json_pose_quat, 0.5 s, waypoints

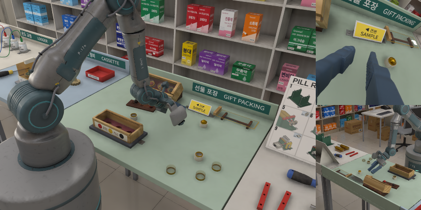R 576 -237 913, 72 -39 -58, -36 -92 17, 28. Base. Camera -410 -631 1574, 76 40 -52, 47 -88 2
{"arm": {"position": [0.576, -0.237, 0.913], "rotation": [0.159, 0.879, -0.127, 0.431], "gripper": 0.028}, "base": [0.000, 0.000, 0.000]}

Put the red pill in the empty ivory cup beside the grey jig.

{"arm": {"position": [0.580, -0.069, 0.908], "rotation": [0.139, 0.885, -0.082, 0.437]}}
